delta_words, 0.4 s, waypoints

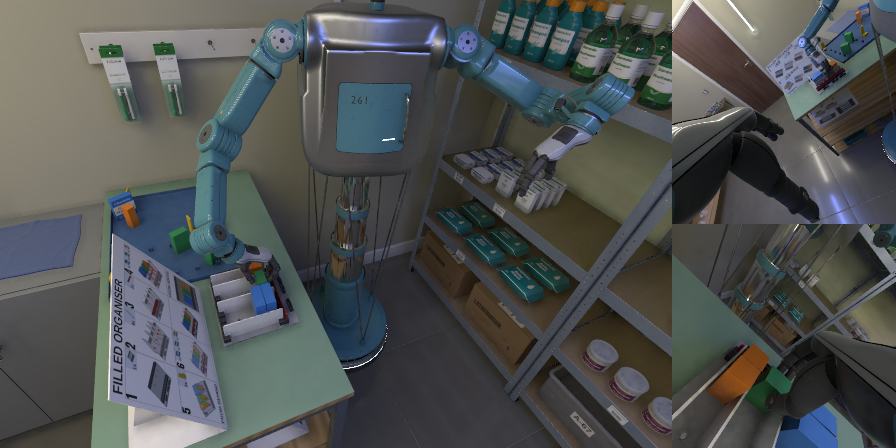R -164 776 697, 4 100 0, 91 -3 42, 31, tips 14 24 125, 21 69 125, 3 70 126. L 495 435 723, 0 100 0, 84 0 55, 96, tips 15 12 123, 21 -106 124, 4 -106 125. Base. Camera 857, 4 63 77, 100 -6 0

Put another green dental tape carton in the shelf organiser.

R left 13 up 25 away 10 cw 3t500500500i500500500m501500499 L right 0t500500500i500500500m500500500 B500500500
